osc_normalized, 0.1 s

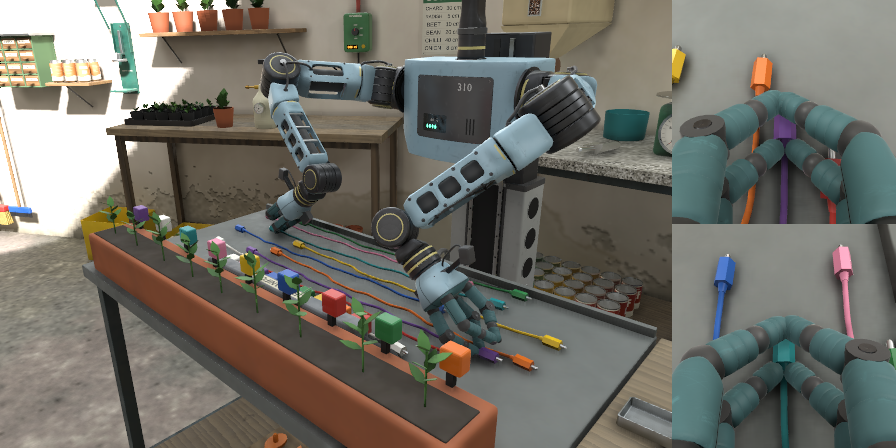R 382 -329 29, 3 -76 -65, -100 -4 0, 0, tips 19 -3 129, 19 5 131, -19 8 131, -19 -8 132. L 509 335 30, -2 76 -64, 100 3 0, 0, tips 19 1 130, 19 -7 132, -19 -7 130, -19 9 130. Base. Camera 1146 689 478, -65 -68 -34, -72 70 -3

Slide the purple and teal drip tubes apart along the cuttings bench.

[0.001, -0.088, 0.003, 0.005, 0.001, -0.007, 1.00, 0.000, 0.000, 0.000, 0.000, 0.000, 0.000, 0.000, 0.000, 0.000, 0.000, 0.000, 0.000, 0.010, 0.110, 0.000, 0.000, 0.000, 0.000, 1.00, 0.000, 0.000, 0.000, 0.000, 0.000, 0.000, 0.000, 0.000, 0.000, 0.000, 0.000, 0.000, 0.000, 0.000, 0.000]
